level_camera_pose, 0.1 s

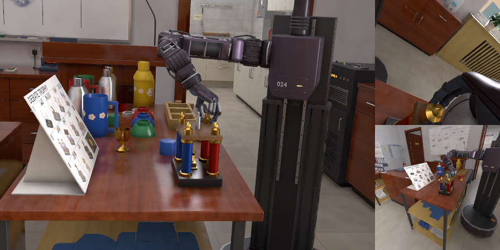R 79 317 1402, 0 100 0, 97 0 -24, 20, tips 14 22 104, 20 55 105, 5 54 104, -9 34 55, -18 33 50. Base. Camera 1245, 1 23 97, 100 -5 0
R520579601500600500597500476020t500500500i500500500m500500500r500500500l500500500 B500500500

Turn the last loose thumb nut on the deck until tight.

R520579601500600500584501445002t500521493i499490497m499493497r500500498l501500498
